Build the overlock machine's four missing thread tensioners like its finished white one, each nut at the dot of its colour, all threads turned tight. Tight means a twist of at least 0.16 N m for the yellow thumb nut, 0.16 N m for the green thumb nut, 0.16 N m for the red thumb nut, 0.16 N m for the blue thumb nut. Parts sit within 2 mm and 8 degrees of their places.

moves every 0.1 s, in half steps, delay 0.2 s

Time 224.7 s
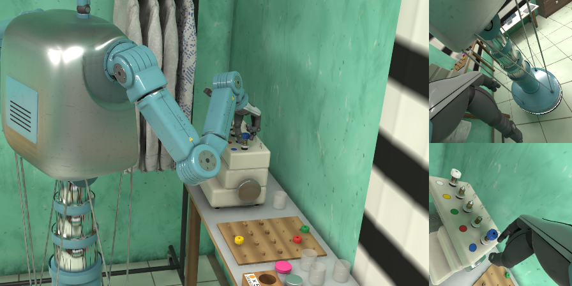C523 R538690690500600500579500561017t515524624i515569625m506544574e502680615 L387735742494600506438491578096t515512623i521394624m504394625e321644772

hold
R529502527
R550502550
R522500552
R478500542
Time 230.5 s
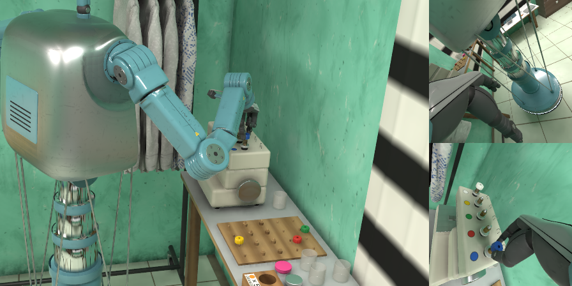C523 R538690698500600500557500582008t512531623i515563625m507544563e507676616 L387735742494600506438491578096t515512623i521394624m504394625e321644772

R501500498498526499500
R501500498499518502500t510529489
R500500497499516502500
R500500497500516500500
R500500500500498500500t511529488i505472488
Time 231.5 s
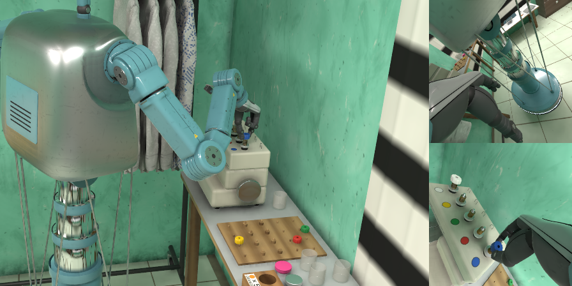C523 R538690698500600500579500561009t512530624i518562625m507545563e506679622 L387735742494600506438491578096t515512623i521394624m504394625e321644772

R499500502500530500500
R499500502500552500500
R499500502500542500500
Rt515530488
R500500500499506502500
hold
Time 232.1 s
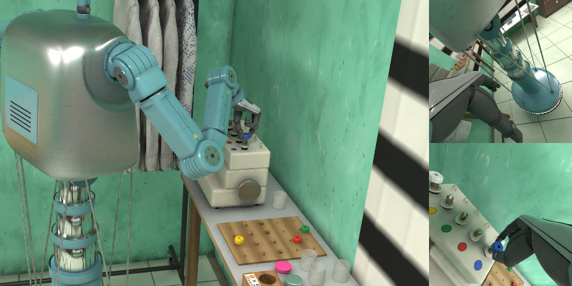C523 R538690698500600501591500542008t510531623i518562625m507545563e504682628 L387735742494600506438491578096t515512623i521394624m504394625e321644772

Rt517530487
Rt509516496i500485495
Rt499500500i500499500
Rt500499500i500501500
Rt501499500i501502500
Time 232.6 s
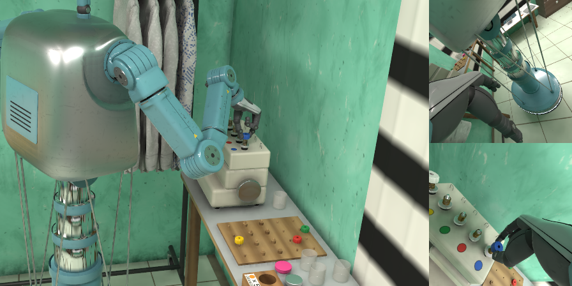C523 R538690698500600500592500538009t510530623i518562625m507545563e504682628 L387735742494600506438491578096t515512623i521394624m504394625e321644772

Rt502498500i500502500
Rt501498500i500502500
Rt503494500i498505500m500499504
Rt504496501i497506500m500499506
Rt504497501i497503500m500500506
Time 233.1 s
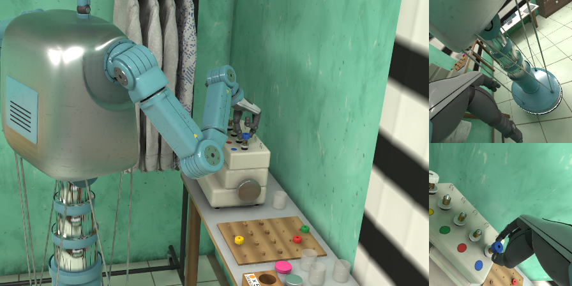C523 R538690698500600500593500538014t509527624i518566626m507545563e504682629 L387735742494600506438491578096t515512623i521394624m504394625e321644772

Rt503500501m500500506
R501484498500490500500m500500505
R501458496500476500500m500499504
R509448474500464500500m500500502
R521456434500462500500m500500502
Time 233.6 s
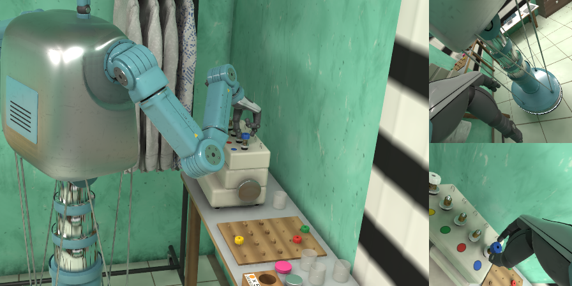C523 R538688698500600500591500542019t514524625i515570626m507544572e505681629 L387735742494600506438491578096t515512623i521394624m504394625e321644772

R532478406500468500500
R538500396500480500500
R543528403500488500500
R548552415500492500500
R549570426500492500500
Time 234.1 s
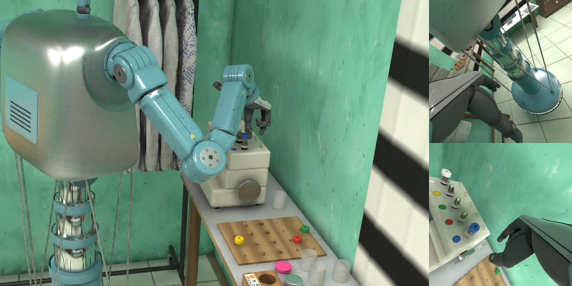C523 R545682678500600500577500564018t514524625i515570626m507544574e506675610 L387735742494600506438491578096t515512623i521394624m504394625e321644772

R548582436500492500500
R549588445500492500500
R549590447498494499500
R549592447498494499500e480510496
R548592446498492499500e487510502
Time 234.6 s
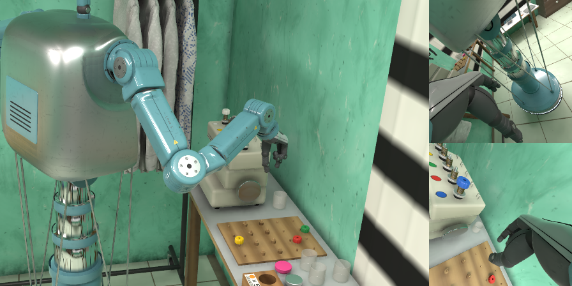C523 R558701661499600501571500570018t514524625i515570626m507544575e494676596 L387735742494600506438491578096t515512623i521394624m504394625e321644772

R548590446500492500500
R549590447501492498500
R547584451500492497500
R540576455498492499500
R534562463
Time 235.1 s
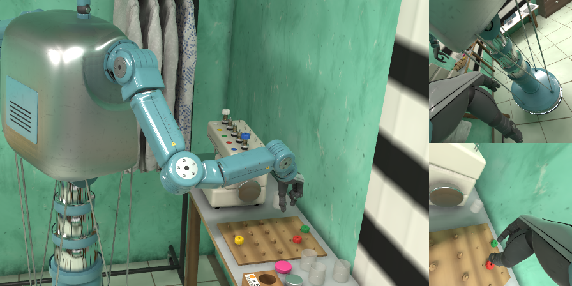C523 R571726647499600501566500575018t514524625i515570626m507544575e492677597 L387735742494600506438491578096t515512623i521394624m504394625e321644772

R526548472498496499500
R517534480
R510522488
R505512494
R503504497
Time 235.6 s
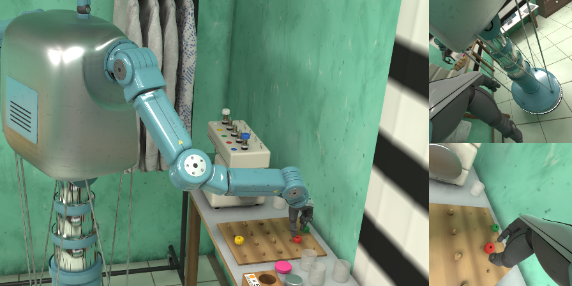C523 R578739639500600500563500578018t514524625i515570626m507544575e497677602 L387735742494600506438491578096t515512623i521394624m504394625e321644772

R501502498
hold
hold
hold
R499506510
R500512518
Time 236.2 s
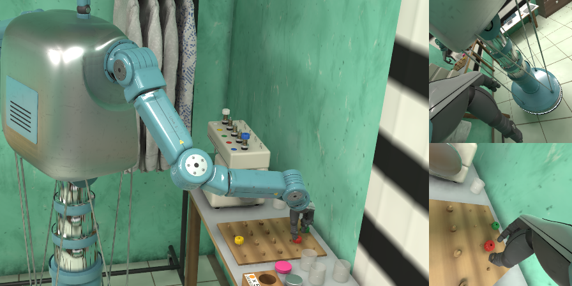C523 R579740638500600500563500578018t514524625i515570626m507544575e498677603 L387735742494600506438491578096t515512623i521394624m504394625e321644772

R500520516
R500526506
R500524500
R498516499
R500508500
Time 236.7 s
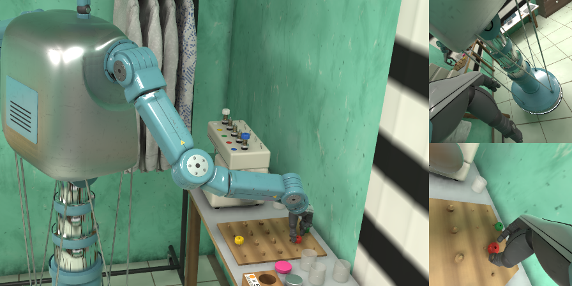C523 R579745641500600500563500578018t514524625i515570626m507544575e499678605 L387735742494600506438491578096t515512623i521394624m504394625e321644772

hold
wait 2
Rt501507500i500494500
hold
Rt501507500i500494500
Rt500503500i500496500
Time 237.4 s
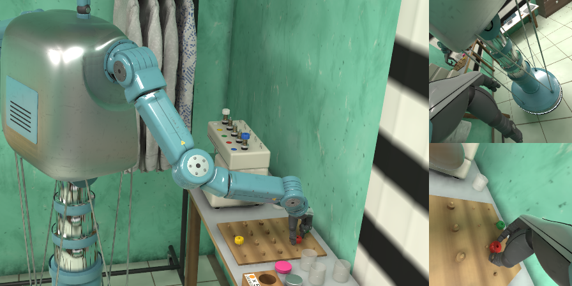C523 R579746641500600500563500578017t515525625i515569626m507544575e499679607 L387735742494600506438491578096t515512623i521394624m504394625e321644772

Rt500504498i500494498m500500499
Rt500508497i501491497m500500497
Rt501512496i502489496
Ri502490497m500500497
Rm500500497
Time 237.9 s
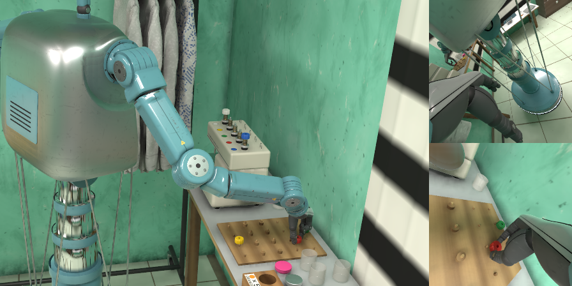C523 R579746641500600500563500578010t515529624i515564625m507544573e499679607 L387735742494600506438491578096t515512623i521394624m504394625e321644772

Rm500500497
R500488500m500500497
R500468500
R495444503m500500497
R487426512
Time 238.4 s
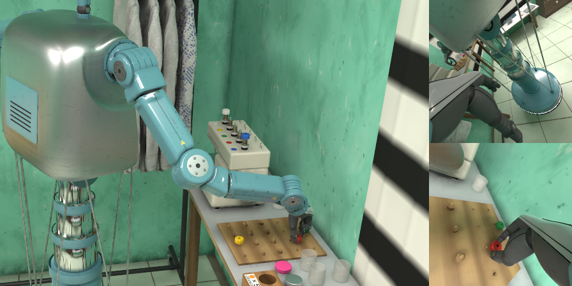C523 R579744641500600500563500578009t515530624i516564625m507544568e499679606 L387735742494600506438491578096t515512623i521394624m504394625e321644772

R475418526m500500497
R463414537
R454416548m500500497
R452418551
R451418553
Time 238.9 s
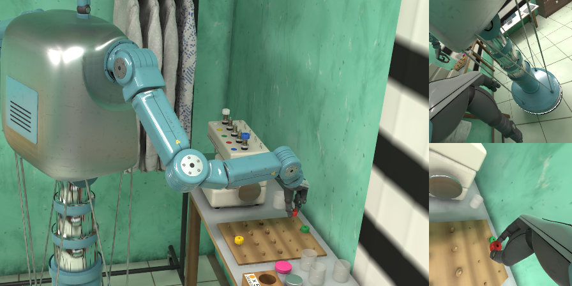C523 R574727646500600500563500577009t515530624i516564625m507544565e495676597 L387735742494600506438491578096t515512623i521394624m504394625e321644772

R451418553e500498497
R449420551
R451420553
R451420553
R452420554
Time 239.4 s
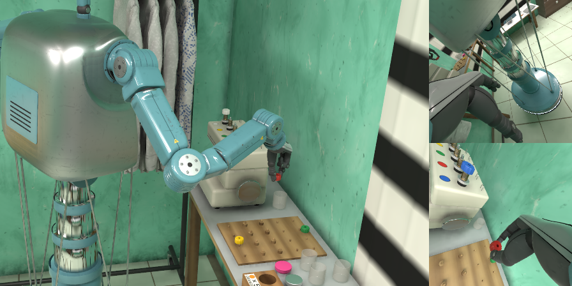C523 R559703661500600500563500577009t515530624i516564625m507544563e494674595 L387735742494600506438491578096t515512623i521394624m504394625e321644772

R451426561
R452434569
R454448579
R458466590e546504573
R462482598e537512589
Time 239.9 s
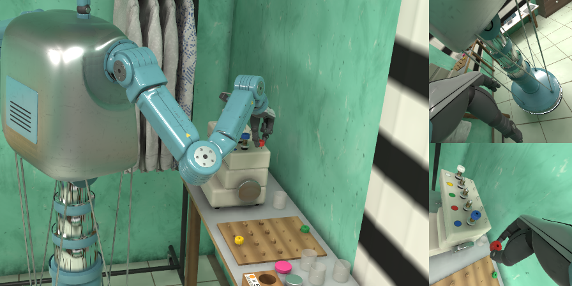C523 R547684677500600500564500577009t515530624i516564625m507544563e503671600 L387735742494600506438491578096t515512623i521394624m504394625e321644772

R465492604e528514597
R469498599
R473504587
R479512569
R485522545
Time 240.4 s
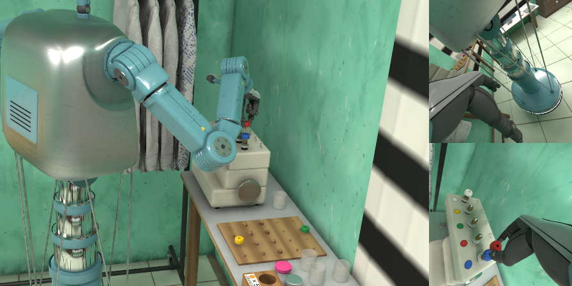C523 R537680702500600499563500577009t515530624i516564625m507544563e512673622 L387735742494600506438491578096t515512623i521394624m504394625e321644772

R492524525
R497520510
R499514502t502511497m500501500
hold
R501502498
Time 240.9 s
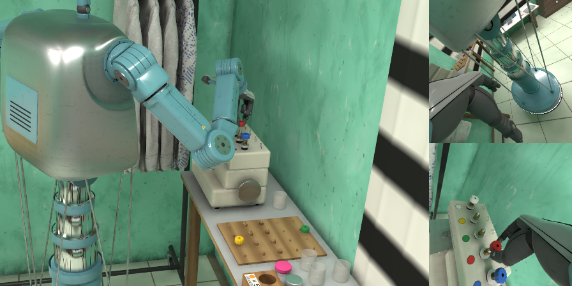C523 R534685711500600500563500577009t515530624i516564625m507544563e512676631 L387735742494600506438491578096t515512623i521394624m504394625e321644772

R500500500
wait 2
R501500498
R504502498
R503506500
R500510500
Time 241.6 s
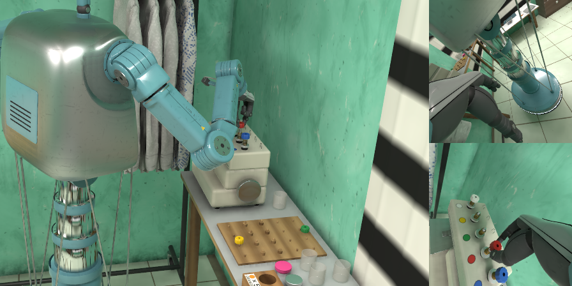C523 R535686711500600500563500577010t516530624i516564625m507545563e511676631 L387735742494600506438491578096t515512623i521394624m504394625e321644772

R498512499
R500510500
hold
hold
R500500500
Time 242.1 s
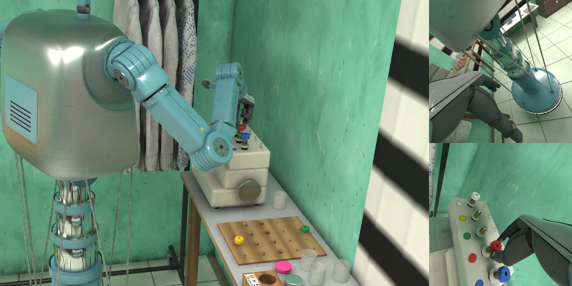C523 R535688711500600500563500577010t516530624i516564625m507545563e510677630 L387735742494600506438491578096t515512623i521394624m504394625e321644772

hold
hold
R500502500
hold
R500502500
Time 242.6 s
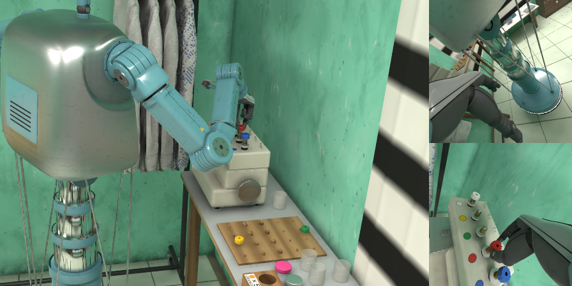C523 R535688711500600500563500577010t516530624i516564625m507545563e510677630 L387735742494600506438491578096t515512623i521394624m504394625e321644772

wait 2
Rt501505499i500495499
Rt501500500i500499500
Rt500499500i500501500
Rt500499500i500502500
Rt500498500i500502500
Rt500497500i500503500
hold
Rt500497500i500502500m500499504
Rm500498507
Ri500501500m500498508
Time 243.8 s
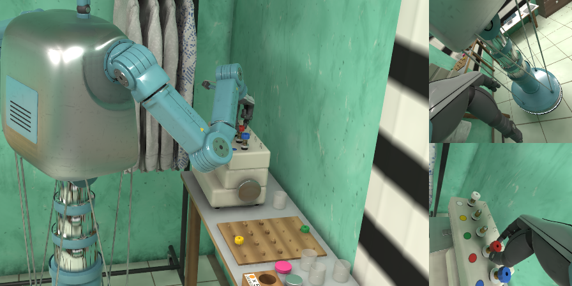C523 R535688711500600500563500577016t515526624i515568625m507545563e510677630 L387735742494600506438491578096t515512623i521394624m504394625e321644772

R494502495500506500500m499500506
R485502487500518500500m499501504
R488502474500528500500m500500502
R501502462500532500500m500500502
R523502475499524502500i500494499
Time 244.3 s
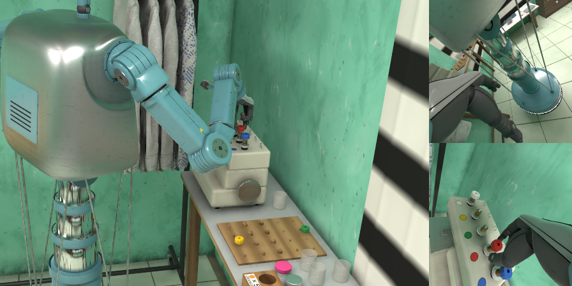C523 R534689709500600500568500574018t515524624i515571626m506543572e509678629 L387735742494600506438491578096t515512623i521394624m504394625e321644772

R547502516499512502500i500492499
R539500546i500497500
R498500546i499500500
R469500540i500501500
R467500545
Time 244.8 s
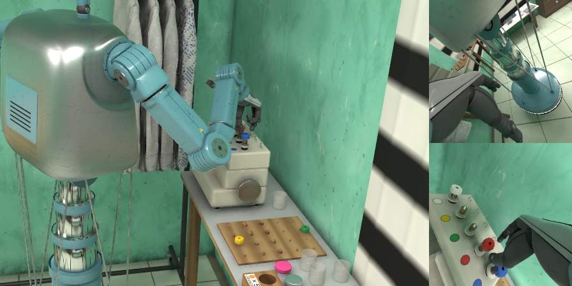C523 R540689710499600500579501561017t515524624i515569625m506543574e510677633 L387735742494600506438491578096t515512623i521394624m504394625e321644772

R464500530t508506500
R452500486t507509499
R462500452t502503500
R502500452t499500500
R531500460
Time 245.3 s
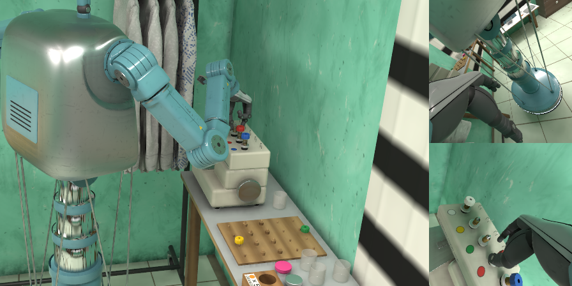C523 R531689715500600500579500562018t516524624i515570625m506543574e507680638 L387735742494600506438491578096t515512623i521394624m504394625e321644772

R537502453
R538502467i499493499
R548500512i500492499
R538500548i500498500
R498502548
